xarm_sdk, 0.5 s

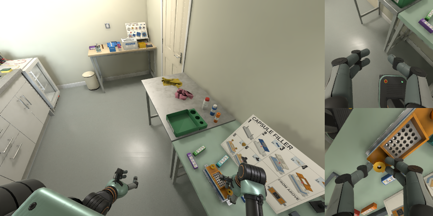R 413 -237 77, 0 0 -100, 100 -4 0, 26, tips 0 -22 146, 12 22 147, -12 21 147. L 294 250 161, 68 0 -73, 0 -100 0, 38, tips 0 28 145, 12 -28 147, -12 -27 146. Base. Camera 130 27 823, 70 24 -67, 32 -95 0
right.set_servo_cartesian([413.2, -237.1, 77.1, 179.9, 0.3, 87.6])
right.set_gripper_position(178)
right.move_thumb(0.0, -22.1, 145.8)
right.move_index(11.5, 21.5, 146.7)
right.move_middle(-11.5, 21.2, 146.9)
left.set_servo_cartesian([294.4, 250.3, 160.8, 179.9, -43.1, 0.1])
left.set_gripper_position(259)
left.move_thumb(0.0, 28.0, 145.1)
left.move_index(11.5, -27.5, 147.0)
left.move_middle(-11.5, -27.3, 146.5)
base.move(0.0, 0.0, 0.0)

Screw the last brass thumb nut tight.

right.set_servo_cartesian([413.8, -238.2, 77.3, 180.0, 0.3, 151.9])
right.move_thumb(0.0, -22.3, 145.7)
right.move_index(11.5, 21.2, 146.6)
right.move_middle(-11.5, 21.3, 146.8)
left.set_servo_cartesian([294.5, 250.2, 160.8, 180.0, -43.1, 0.0])
left.move_thumb(0.0, 28.1, 145.0)
left.move_index(11.5, -28.1, 146.3)
left.move_middle(-11.5, -27.2, 146.6)
base.move(0.1, 0.0, 0.0)
